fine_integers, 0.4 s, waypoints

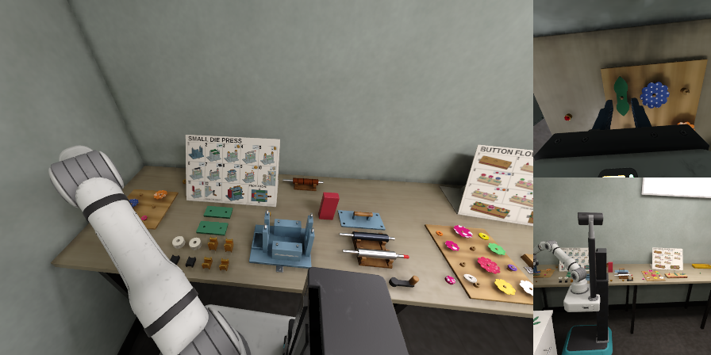R 614 -409 62, 0 1 -100, 3 -100 -1, 33. Base. Head -82 39. Camera -65 65 684, 10 -77 -63, -99 -13 0
61383,-40894,6213,-31338,-469,76,3254,0,0,0,-14394,6834

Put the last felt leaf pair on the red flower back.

61229,-40845,3141,-31341,-477,72,3254,5,-1,2,-14386,6834
